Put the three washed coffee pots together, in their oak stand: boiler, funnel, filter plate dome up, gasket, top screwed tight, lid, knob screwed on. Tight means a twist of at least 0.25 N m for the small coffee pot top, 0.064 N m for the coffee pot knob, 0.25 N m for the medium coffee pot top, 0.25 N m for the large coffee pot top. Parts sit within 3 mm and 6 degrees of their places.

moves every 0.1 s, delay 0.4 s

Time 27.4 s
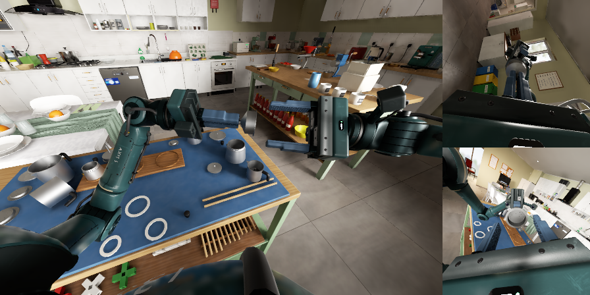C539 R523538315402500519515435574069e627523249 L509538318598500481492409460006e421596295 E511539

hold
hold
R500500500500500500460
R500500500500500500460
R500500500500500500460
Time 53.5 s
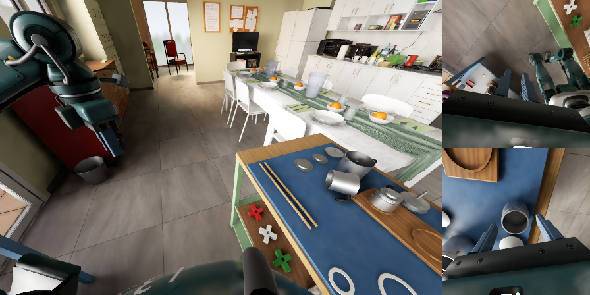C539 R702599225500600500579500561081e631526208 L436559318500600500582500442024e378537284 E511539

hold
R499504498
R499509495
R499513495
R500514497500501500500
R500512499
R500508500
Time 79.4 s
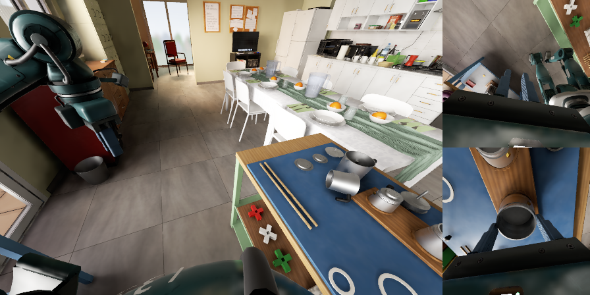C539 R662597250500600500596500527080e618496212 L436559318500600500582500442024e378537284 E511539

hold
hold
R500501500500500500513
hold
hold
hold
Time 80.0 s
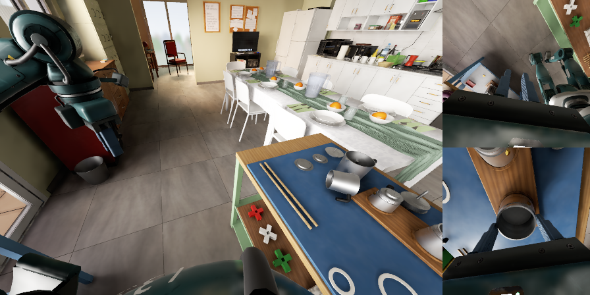C539 R662600250500600500596500527080e619497212 L436559318500600500582500442024e378537284 E511539

R500496500
R500490500
R502483503
R504480508
R509484518500500500460
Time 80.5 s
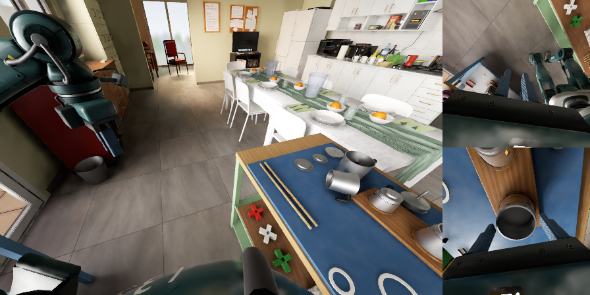C539 R662600250500600500596500527093e619497212 L436559318500600500582500442024e378537284 E511539

R515491530499500500460e509508520
R521498542499501500460e515517531
R526502551500501500460e518526538
R526505552501501500460e516531540
R524508548500501500463e512533540
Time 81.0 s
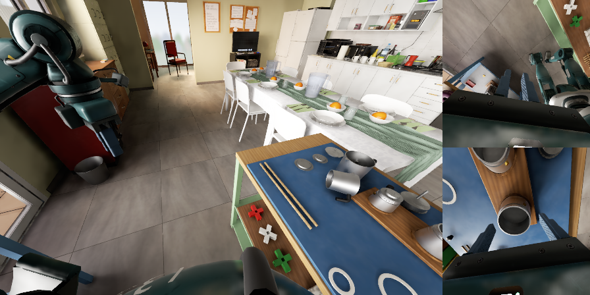C539 R665592255500600500596500527086e619497215 L436559318500600500582500442024e378537284 E511539

R522511543e509535539
R519514537
R517516531501501499500
R512513521
R506508512
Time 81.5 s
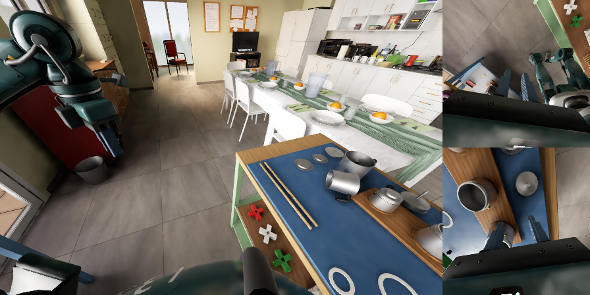C539 R676594279499600499597501526045e626509232 L436559318500600500582500442024e378537284 E511539

R502503506
R501501502
hold
hold
hold
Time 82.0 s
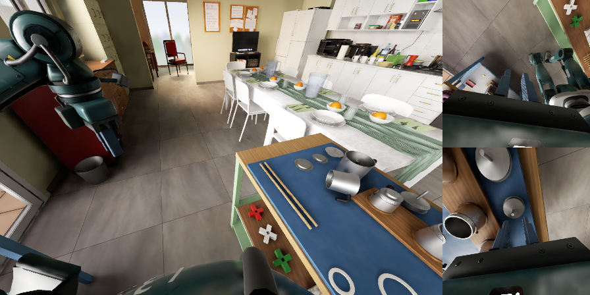C539 R683600293499600499597501525026e627524248 L436559318500600500582500442024e378537284 E511539

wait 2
R496507501
R493514502
R494519502
R497521501
R499518500
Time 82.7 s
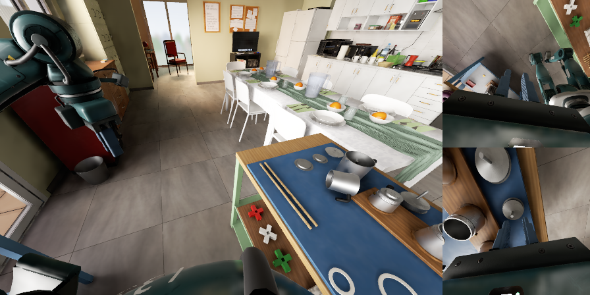C539 R683601293500600500597500525026e627524249 L436559318500600500582500442024e378537284 E511539

R500512500
hold
hold
hold
R500500500500500500474
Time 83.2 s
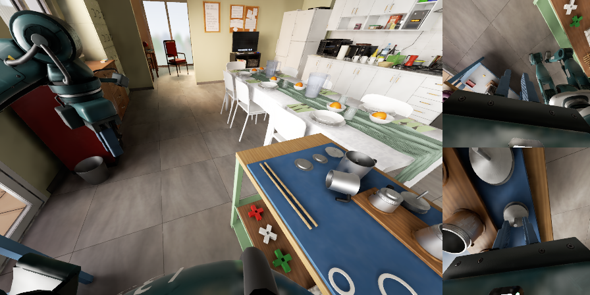C539 R681610294500600500597500525026e627527250 L436559318500600500582500442024e378537284 E511539

hold
hold
hold
hold
hold
hold
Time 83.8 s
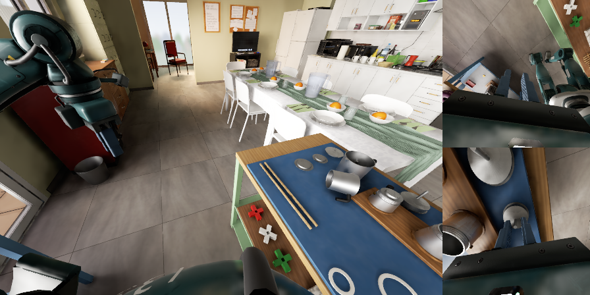C539 R681611294500600500597500525016e627528250 L436559318500600500582500442024e378537284 E511539

hold
R500493500
R499483500
R495471501500500501500
R489462502500500503500
R473458504501499508500
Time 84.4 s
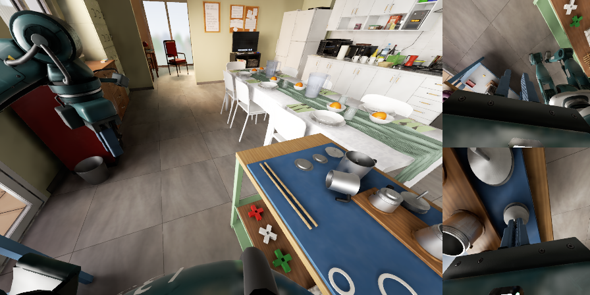C539 R681611294500600500597500525006e627528250 L436559318500600500582500442024e378537284 E511539

R457459505502499512500
R444464507503500516500
R436469508503500518500
R431474508503500520500
R429476508503500521500e497487482
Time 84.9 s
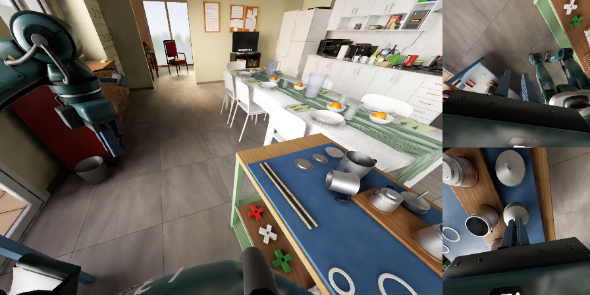C539 R673593295493600501596507526006e626518245 L436559318500600500582500442024e378537284 E511539

R428476509504500521500e498490484
R429476509504500521500
R429476509504500521500
R430476508503500521500
R430475508503500521500
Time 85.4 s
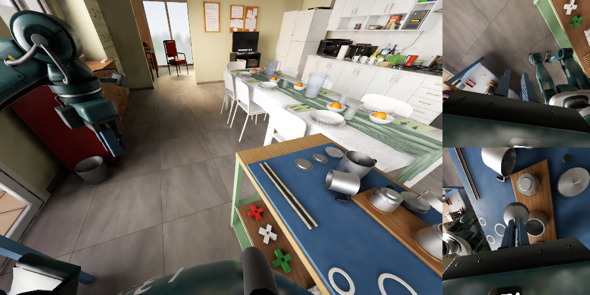C539 R639578299461592508589536527006e624507234 L436559318500600500582500442024e378537284 E511539

R430474509504500521500e502503494 L501500500500500499540
R430474509504500521500 L508499500499500495540
R430474508504500521500 L518497500498500489540
R432474508504501520500 L535493500496500479540
R432474509504501521500 L551489500494500470536
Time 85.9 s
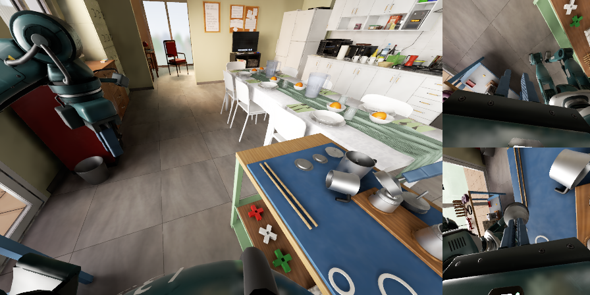C539 R602566304431571513571564530006e625506227 L436559318500600500582500442024e378537284 E511539

R433474509503500521500 L563486499493500463500
R433474509503501521500 L571483500492500457500
R435474508504501520500e499506524 L573480500492500455500e500511501
R437474508504501520500 L572477500491499455500e503513503
R444478507503501518500 L571476500491499455500
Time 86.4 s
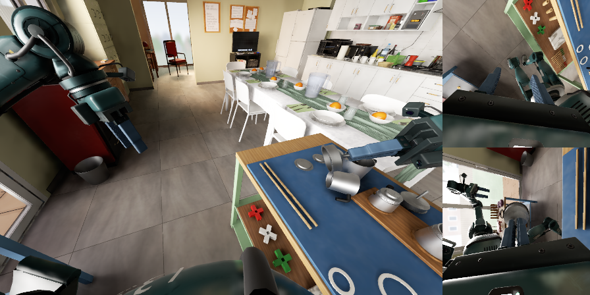C539 R565553309410540517544582536006e626509228 L453555318534594493576468444067e379538285 E511539

R456483506502501514500 L566476500492500456500
R472488505501501510500 L555479501493500462500
R484493503501501506500 L542484501494499470500
L527489501496499481500
R498500501 L515494500498499489500
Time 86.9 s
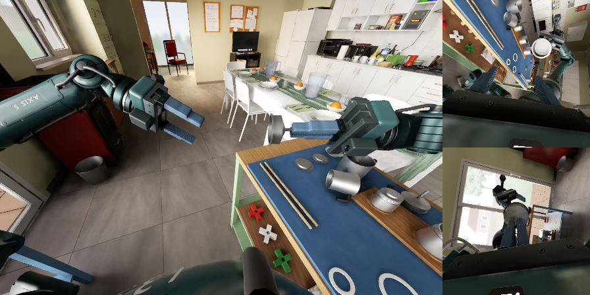C539 R533540313402508518515590542006e626512241 L491543318590539481527416454081e381545288 E511539

L506497500
hold
hold
hold
hold
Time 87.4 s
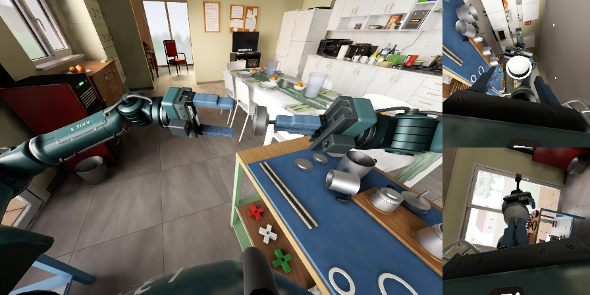C539 R526537314402500519509590543006e625514246 L507537318598500481493408461081e388558296 E511539

L508499497
L516498495500499500500
L520498494
L519498495
L515499496
L511499497
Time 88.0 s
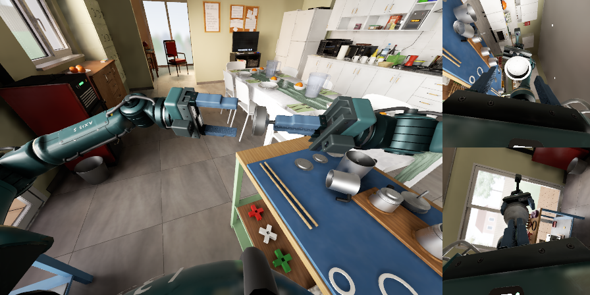C539 R527537314402500519509590543006e625514247 L510537317598500481492408461081e391558298 E511539

L506500499
hold
hold
L500500500500499500460
L500500500500499500460
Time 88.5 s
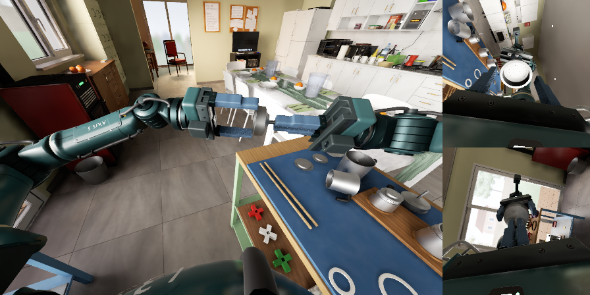C539 R526537314402500519509590543006e625514247 L517536315598500482493408461081e395557302 E511539

L500500500501500500460
L500500500501500500460
L500500500500500500490
L500500500500500500490
L500500500500500500490
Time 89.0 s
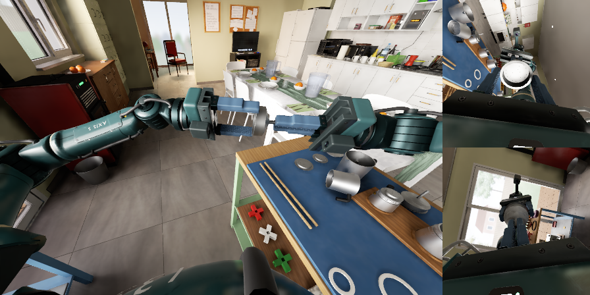C539 R527537314402500519509590543006e625514247 L517536315598500482493408461065e395557302 E511539

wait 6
L500500501
hold
hold
hold
R500500499500500500519
hold
hold
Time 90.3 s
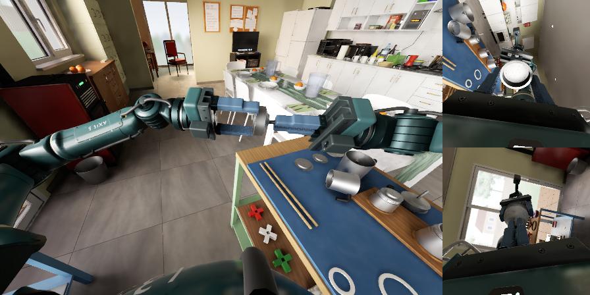C539 R527537314402500519509590543006e625514247 L517536315598500482493409460064e395557302 E511539

hold
R503500500
R507500499
R513500498
R519500497
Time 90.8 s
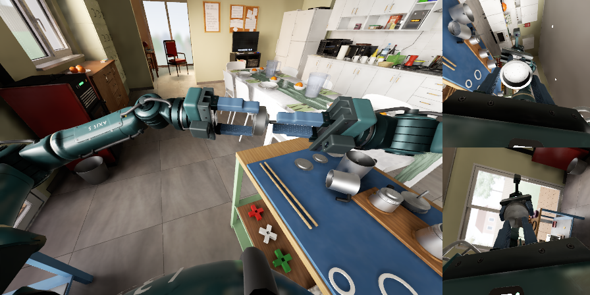C539 R527537314402500519509590543025e625515246 L517536316598500482493409460064e395557302 E511539

R518499497
R513500497
R506500498
R502500500
hold
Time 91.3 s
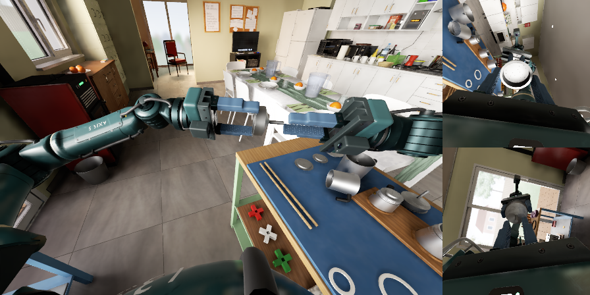C539 R534537313402500520509590543025e627516241 L517536315598500482493409460064e395557302 E511539

hold
hold
B500500498
B500501494
B500502487
B501503480
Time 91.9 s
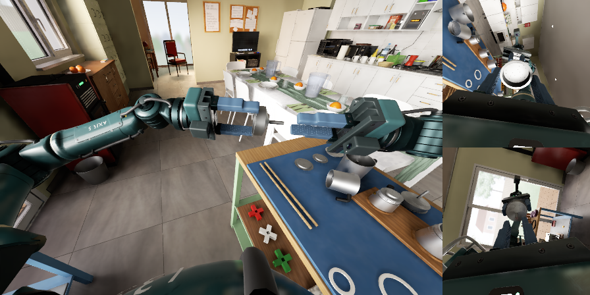C539 R535537313402500520509590543025e627516240 L517536315598500482493409460064e395557302 E511539

B501504472
B501505466
B502506460
B502507453
B502508447
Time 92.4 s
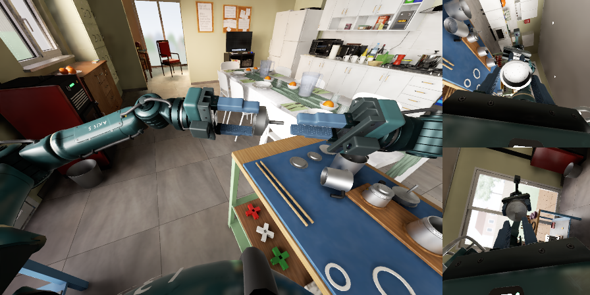C539 R535537313402500520509590543025e627516240 L517536315598500482493409460064e395557302 E511539

B502509442
B503510437
B503510432
B503510428
B503511425
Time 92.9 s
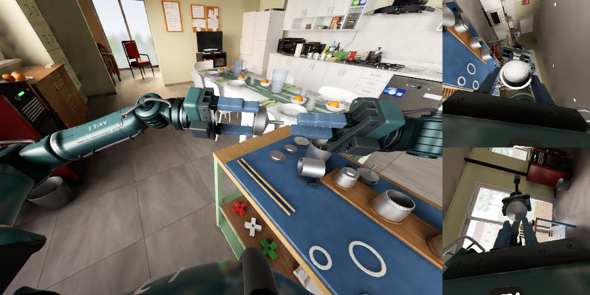C539 R535537313402500520509590543025e627516240 L517536315598500482493409460064e395557302 E511539

B503512421
B504512419
B504512416
B504513415
B504513414
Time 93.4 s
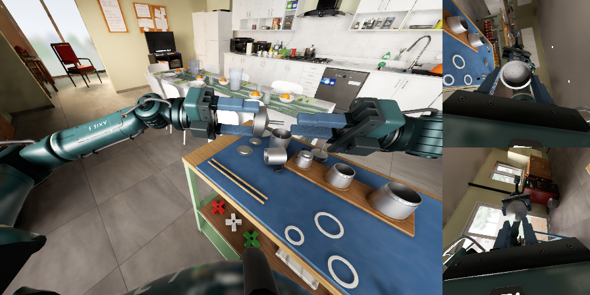C539 R535537313402500520509590543025e627516244 L517536315598500482493409460064e393557299 E511539

B504513414
B504512415
B503512414
B503512417
B503512418
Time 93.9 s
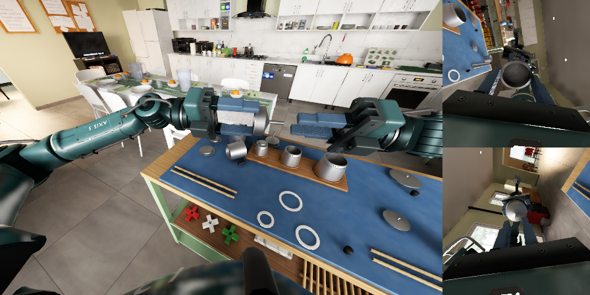C539 R535537313402500520509590543025e627516244 L517536315598500482493409460064e393557299 E511539

B504512422
B504512424
B503511429
B503510432
B503509436
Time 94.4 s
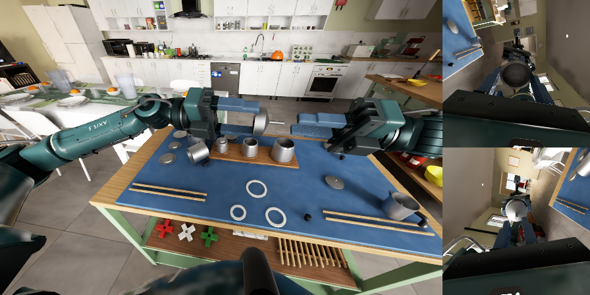C539 R535537313402500520509590543025e627516244 L517536316598500482493409460064e393557299 E511539

B502509441
B502508448
B502507453
B502506459
B501505466
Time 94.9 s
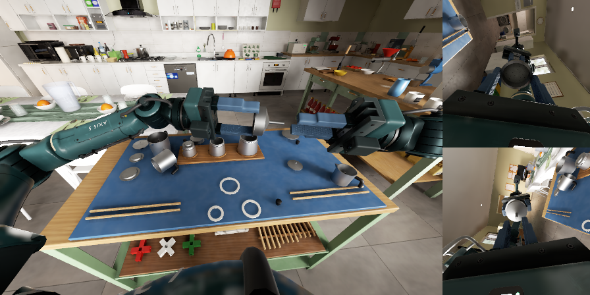C539 R535537313402500520509590543025e627516242 L517536315598500482493409460064e394557300 E511539

B501504472
B500503479
B500502486
B500501493
hold
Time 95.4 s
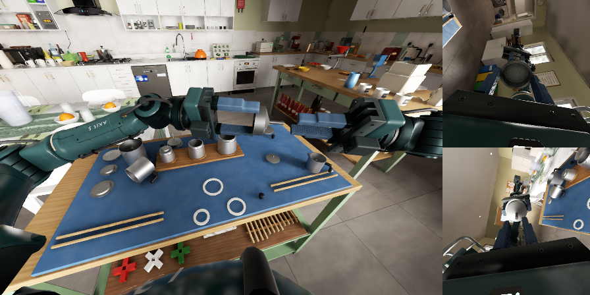C539 R535537313402500520509590543025e627516241 L517536315598500482493409460064e394557301 E511539

hold
hold
R505502497499500495500 L495503506500500505500
R512506494498500489500 L488508514499500511500
R523512488496499479500 L478519525498499520500
R534518484495499470500 L469529535497498528500
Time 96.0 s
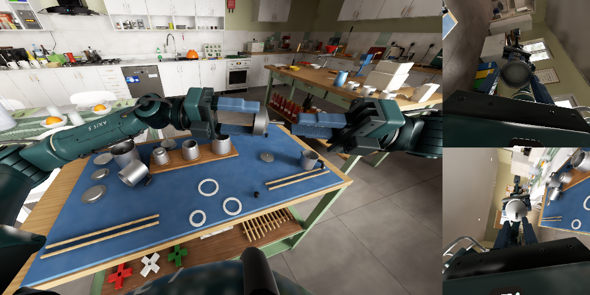C539 R535537313402500520509590543025e627516240 L517536315598500482493409460064e395557302 E511539

R544522480493500462500e481456466 L461536543497497534500
R551525478492500458500e470449469 L457540547498496536500
R557525476492500455500e465452474 L454542549498495538500
R559524475491499454500e472466479 L453542549498494538500
R560521475491499455500e482480485 L454540548500493538500
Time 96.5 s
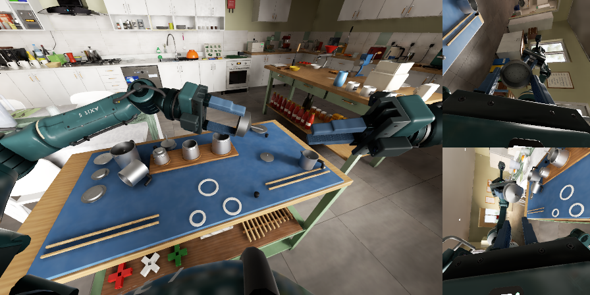C539 R545542308406529518534586538025e625508231 L509544325595526483518409463064e392548301 E511539

R559519476492500457500e489489490 L454539548501492538500
R551515480493500463500e493493494 L452537549502491537500
R540511484494500470500e496496499 L452536548504491536500
R526507490496499480500e498499501 L459532541504492532500
R514504495498499489500e500500501 L469525532504494525500
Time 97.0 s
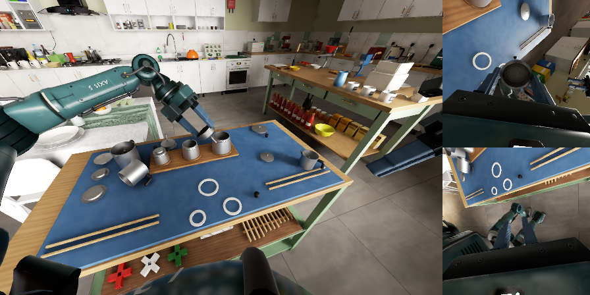C539 R574553295454589509587542527025e613489217 L485565351560579489574440470064e399537306 E511539

R506502497499500495500e500500501 L480518521503497516500
Re500500501 L490511511502499508500
L497506504
L501502501501500501500
hold
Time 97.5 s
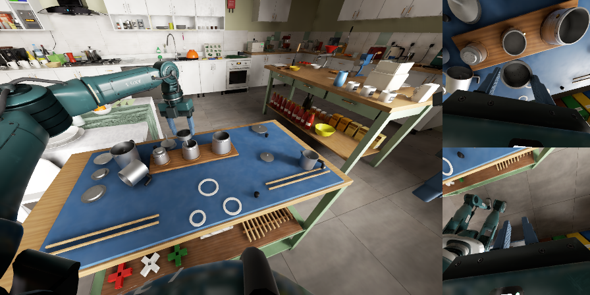C539 R592558287498600501597501525025e611487215 L463582373507600498598493483065e413531314 E511539

hold
hold
L503503505
L507506510
L511509515
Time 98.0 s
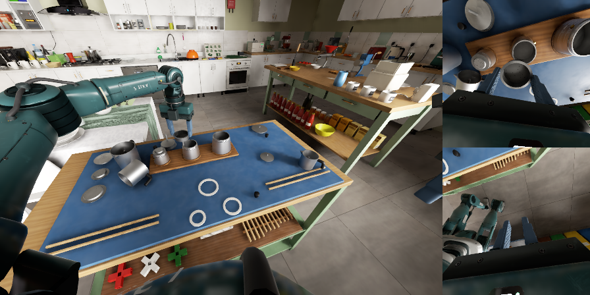C539 R593559287500600500597500525025e611487216 L460585376500600500599500484065e416532315 E511539

L512512517
L508517512
L503520505
L500517502
L500510500
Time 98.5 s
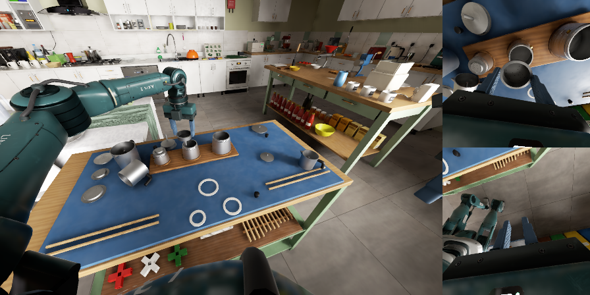C539 R593559287500600500597500525025e611487216 L463587380500600500599500484065e421533317 E511539

L501505500
hold
L500500500
hold
hold
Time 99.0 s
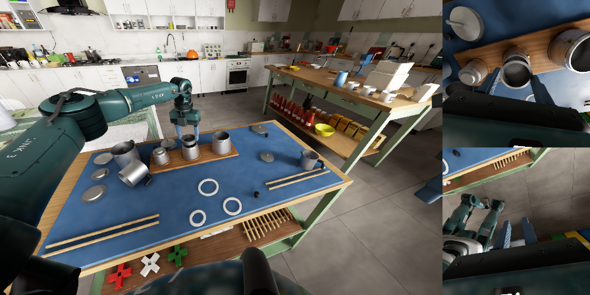C539 R593559287500600500597500525025e611487216 L465595383500600500599500484065e426537319 E511539

L500501501
L500503503
L500505502
L500506501
L499507500
L499509500
L500510500
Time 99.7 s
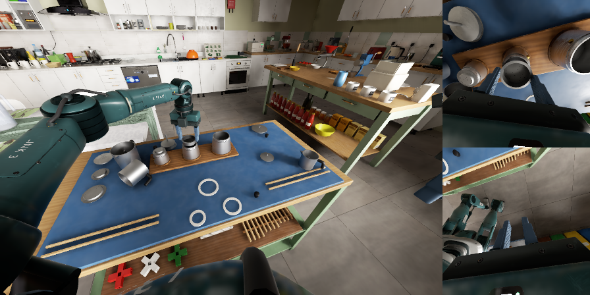C539 R593559287500600500597500525025e611487216 L465596384500600500599500484065e426538319 E511539

L500509500
L500505500
hold
hold
L500500500500500500513
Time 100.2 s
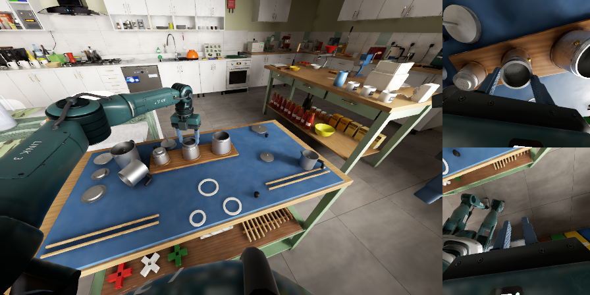C539 R593559287500600500597500525025e611487216 L465600384500600500599500484065e427540319 E511539

hold
hold
hold
L500499500
L500494499
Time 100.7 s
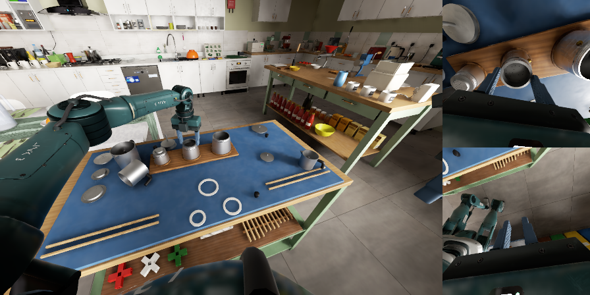C539 R593559287500600500597500525025e611487216 L465602384500600500599500484069e426540319 E511539

L501487497
L502484491
L503485483500500500460
L504491469500499500460
L507497456500499500460
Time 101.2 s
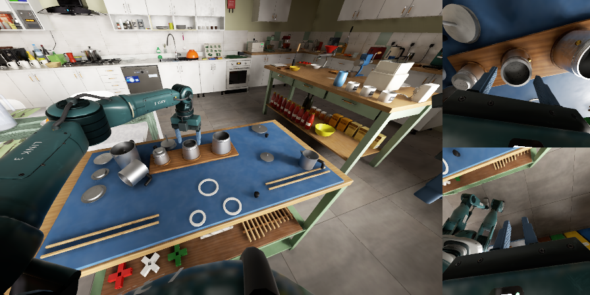C539 R593559287500600500597500525025e611487216 L465600383500600500599500484078e426540319 E511539

L509506446499499500460
L509514441499499500466
L509519440e476502488
L510520439499499499500e482501490
L510520440
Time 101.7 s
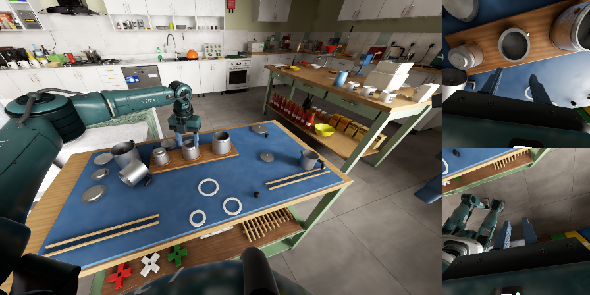C539 R593559287500600500597500525025e611487216 L467595368500600501599501485053e416536316 E511539

L510520439499499500500
L510520439499499500500
L509520443
L507517452499499500500
L506512463
